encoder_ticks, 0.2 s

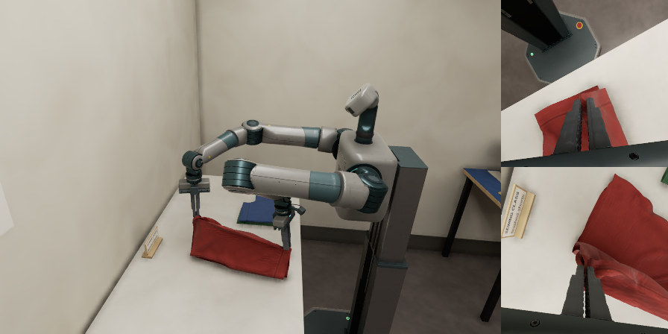R joints 94 5 -103 61 -80 81 -49, 722 10 1035, -1 0 -100, -97 -23 1, 4. L joints 103 14 -127 138 -99 54 -81, 314 75 953, -16 1 -99, 35 93 -5, 9. Torso joints 808. Base. Camera 374 1262 1869, 8 -90 -42, -99 -10 3
3116,2103,877,2740,1133,2971,1493,4,3216,2208,599,3622,919,2665,1130,9,808,0,0,2048

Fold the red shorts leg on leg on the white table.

3101,2137,866,2774,1120,2949,1523,1,3198,2170,590,3611,873,2664,1093,6,808,0,0,2048
